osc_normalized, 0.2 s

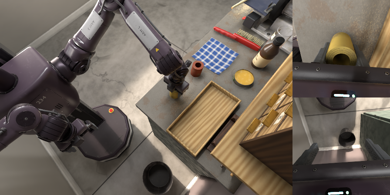R 306 30 136, 0 0 -100, 0 100 0, 110. L 419 481 40, 0 0 -100, 100 0 0, 51. Camera 614 190 778, -35 21 -91, 71 70 -11

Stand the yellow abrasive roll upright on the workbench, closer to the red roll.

[0.000, 0.000, 0.000, 0.000, 0.000, 0.000, -1.00, 0.002, 0.077, 0.002, 0.000, 0.000, 0.000, 0.24]
